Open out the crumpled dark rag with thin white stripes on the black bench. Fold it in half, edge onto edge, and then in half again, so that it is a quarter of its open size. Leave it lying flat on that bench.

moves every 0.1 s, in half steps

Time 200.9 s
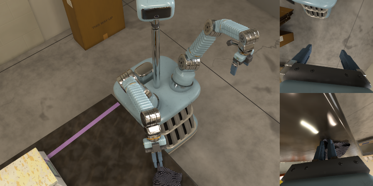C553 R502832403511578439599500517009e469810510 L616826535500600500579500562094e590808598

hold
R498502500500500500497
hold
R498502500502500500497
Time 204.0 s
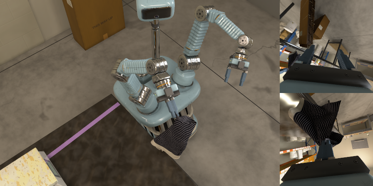C553 R524781437532547418593499536003e460807525 L609844524470562428595524482075e582809632

R542470567492492498500 L488520496468522499496
R542470565492494498500 L488520496468522501500
R540470565492494498500 L490518496470522501500
R540474563494494498500 L490518496470522499500
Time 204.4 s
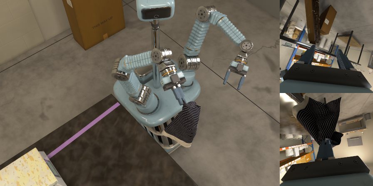C553 R533776449536542417592500540003e460806526 L607848522458546422591519463071e584809631

R538474561494492498500 L488518496470522499496
R536474557496494498500 L490516496472520499500
R534476555496494498500 L490514496474520501500
R532478551498494498500 L492514496476518501500
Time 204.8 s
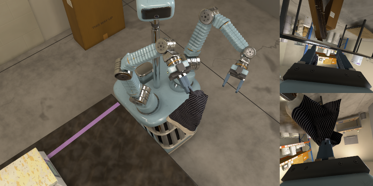C553 R540772461540539417590500544003e463806526 L605852521447531421584510447067e587809626

R530476549498494498500 L492514498476518499497
R528478547 L492514498478516499500
R529480545500496500500 L492512498480516499500
R517486529 L494508498486510500500
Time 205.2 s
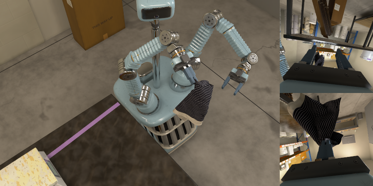C553 R546768470543538418589500546003e468805526 L604855521438519424578502437064e591808618

R506492512500498500500
hold
hold
hold
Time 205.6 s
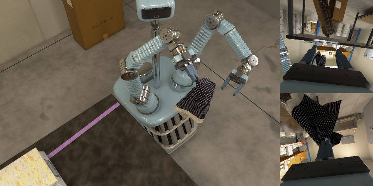C553 R547767472543538418588500547003e469805526 L604856521437517424577499436064e592809616

hold
hold
R496498500 L496494502
hold
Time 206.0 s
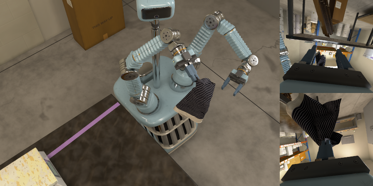C553 R547767472543538418588500547003e469805526 L604856521437517424577500436064e591809616

hold
R498496500
hold
hold
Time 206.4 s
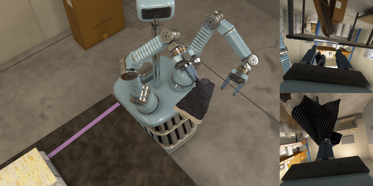C553 R547767471543538418588500547003e469805526 L603856521437517424577500436064e591809617

hold
hold
hold
hold
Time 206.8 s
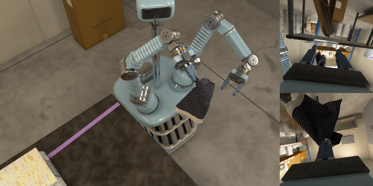C553 R547767471543538418588500547003e469805526 L603856521437517424577500436064e591809617

hold
hold
hold
hold
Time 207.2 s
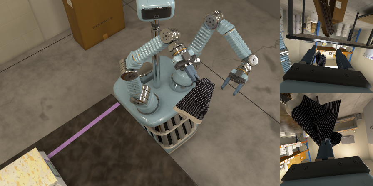C553 R547767471543538418588500547003e469805526 L603856521437517424577500436064e591809617

hold
hold
hold
hold
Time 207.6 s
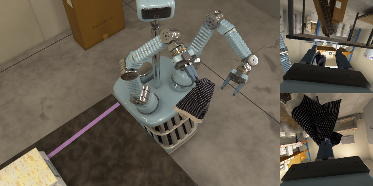C553 R547767471543538418588500547003e469805526 L603856521437517424577500436064e591809617

hold
hold
hold
hold
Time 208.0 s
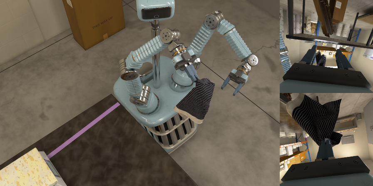C553 R547767471543538418588500547003e469805526 L603856521437517424577500436064e591809617

hold
hold
hold
hold
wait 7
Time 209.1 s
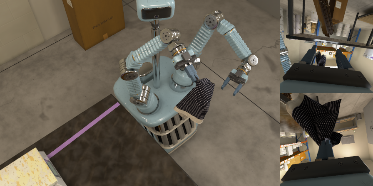C553 R547767471543538418588500547003e469805526 L603856521437517424577500436064e591809617

R498498502509508480500
R498498502519518461500
R498498502532528441500
R498496502538532431500
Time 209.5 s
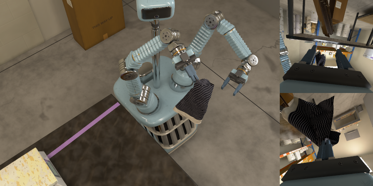C553 R547767471543538418590475536003e469805526 L603856521437517424577500436064e591809617

R498496500541536423500
R498496500543538419500
R498498502545538415500
R498498502545538415500
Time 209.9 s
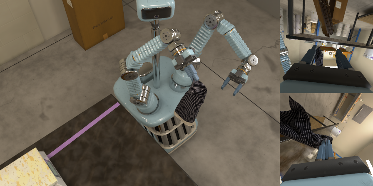C553 R547767471544538418567426501003e469805526 L603856521437517424577500436064e591809617

R496498502545540415500
R498496500545540417500
R498496502543538419500
R498498502541536423500
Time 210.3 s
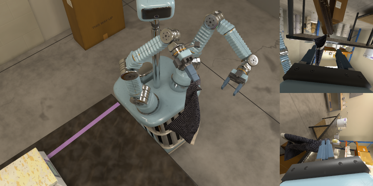C553 R547767471543538418514408464003e469805526 L603856521437517424577500436064e591809617

R498498502536532433500
R498498500530526445500
R498496500517516469500
R498496502506506486500
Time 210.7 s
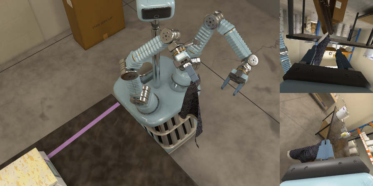C553 R547767471543539418473419448003e469805526 L603856521437517424577500436064e591809617

hold
R498498502
hold
hold
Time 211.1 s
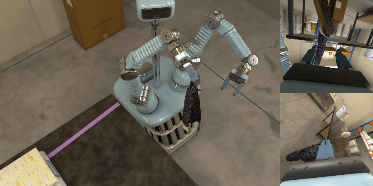C553 R547767471543538418472420447003e469805526 L603856521437517424577500436064e591809617

hold
hold
hold
hold
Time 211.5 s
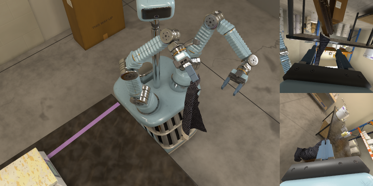C553 R547767471543538418472420447003e469805526 L603856521437517424577500436064e591809617

hold
hold
hold
hold
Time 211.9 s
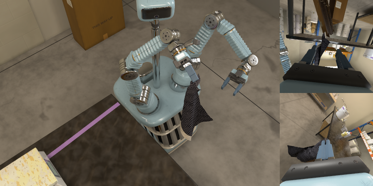C553 R547767471543538418472420447003e469805526 L603856521437517424577500436064e591809617

hold
hold
hold
hold
